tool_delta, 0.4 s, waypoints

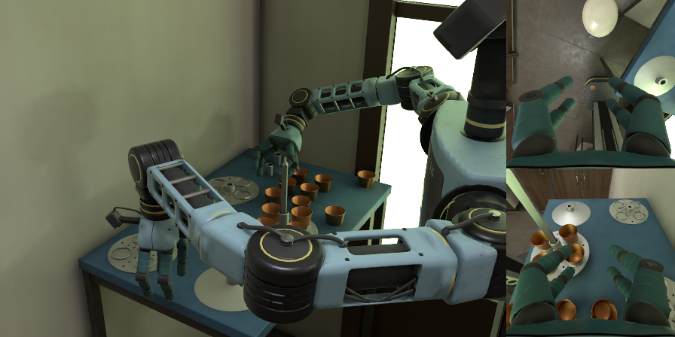R 42 687 1359, -44 57 -69, -84 0 54, 49, tips 19 -32 131, 19 33 131, -19 33 131, -19 -33 131. L -150 623 823, 0 100 0, 19 0 98, 49, tips 19 33 131, 19 -32 131, -19 -32 131, -19 32 131. Base. Camera 825, 0 45 89, 100 0 0

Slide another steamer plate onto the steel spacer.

R449612485451500533499t500500500i500501500m500500500r500500500 L500500500500500500500t500499500i500500500m500500500r500500500 B500500500
